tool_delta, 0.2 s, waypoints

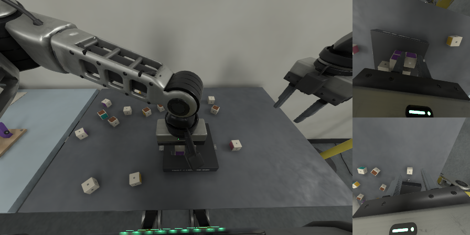R 315 233 230, 0 100 0, 38 0 -92, 51. L 11 332 160, 0 100 0, -100 0 -1, 30. Base. Head -2 49. Camera 1245, 0 75 66, 100 0 0

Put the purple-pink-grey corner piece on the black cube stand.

R500500500 L500500502500500500490 B500500500
